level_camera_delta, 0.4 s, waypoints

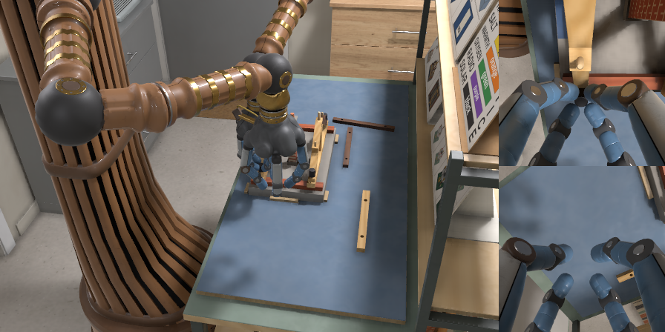R 17 831 1018, 0 100 0, 100 0 4, 37, tips 0 -28 179, 28 0 179, 0 29 179, -29 0 179. L -16 935 1231, 0 100 -1, 84 1 53, 17, tips 0 18 179, 19 0 179, -1 -19 179, -18 0 179. Base. Camera 1052, -3 61 79, 100 5 0

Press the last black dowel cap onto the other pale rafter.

R500500501500500500499t500500500i500501500m500500500r500500500 L500492500501499499504t500501500i502500500m500499500r499500500 B500500500
